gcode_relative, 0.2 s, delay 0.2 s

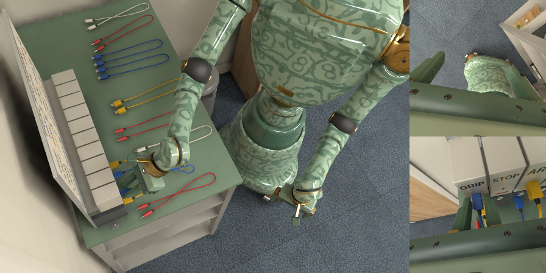R 706 -257 974, 59 -42 -70, -58 -81 0, 22. L 431 198 789, 0 0 -100, 0 -100 0, 110. Base. Camera 934 40 2041, -42 -16 -89, -50 87 8

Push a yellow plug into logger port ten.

T1 G91 G1 X-10.1 Y-3.2 Z6.2
